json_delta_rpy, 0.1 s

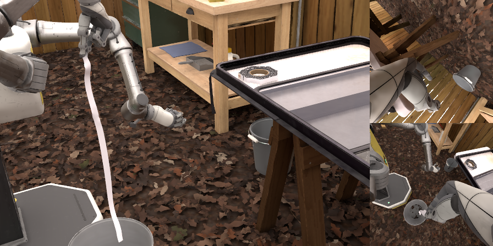R 234 -470 1097, -43 -12 -90, 72 56 -42, 0, tips 17 40 136, 19 53 135, 7 49 68, -12 46 60. L 668 -58 610, 80 56 -21, -47 81 35, 39, tips 12 -13 134, 16 -89 136, 7 -47 80, -11 -44 71. Camera -8 -1660 1472, 36 81 -46, 90 -43 -5

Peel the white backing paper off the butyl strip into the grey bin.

{"right": {"position": {"x": 3.8, "y": 2.6, "z": -13.2}, "rotation": {"roll": 0.5, "pitch": 1.0, "yaw": 0.5}, "grip": 0.01}}
